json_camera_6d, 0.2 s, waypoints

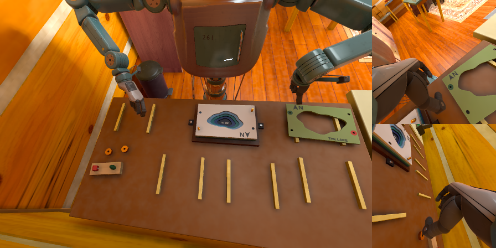R -203 -46 711, -4 80 60, 61 50 -62, 32, tips 16 14 109, 16 80 109, 6 44 74. L 437 -106 660, 22 68 70, -23 73 -64, 30, tips 16 -16 107, 16 -78 107, 6 -44 74. Base. Camera 722, -12 -45 -89
{"right": {"position": [-0.203, -0.046, 0.711], "rotation": [0.794, -0.340, 0.504, 0.607, 0.500, -0.617], "gripper": 0.032, "thumb": [0.016, 0.014, 0.109], "index": [0.016, 0.080, 0.109], "middle": [0.006, 0.044, 0.074]}, "left": {"position": [0.437, -0.106, 0.660], "rotation": [0.948, 0.017, -0.317, -0.227, 0.734, -0.640], "gripper": 0.030, "thumb": [0.016, -0.016, 0.107], "index": [0.016, -0.078, 0.107], "middle": [0.006, -0.044, 0.074]}, "base": [0.000, 0.000, 0.000]}

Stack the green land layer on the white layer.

{"right": {"position": [-0.203, -0.046, 0.711], "rotation": [0.794, -0.340, 0.504, 0.607, 0.501, -0.617], "gripper": 0.033, "thumb": [0.016, 0.014, 0.109], "index": [0.016, 0.080, 0.109], "middle": [0.006, 0.044, 0.074]}, "left": {"position": [0.491, -0.106, 0.658], "rotation": [0.909, -0.025, -0.415, -0.211, 0.832, -0.512], "gripper": 0.030, "thumb": [0.016, -0.016, 0.106], "index": [0.016, -0.078, 0.107], "middle": [0.006, -0.044, 0.074]}, "base": [0.000, 0.000, 0.000]}
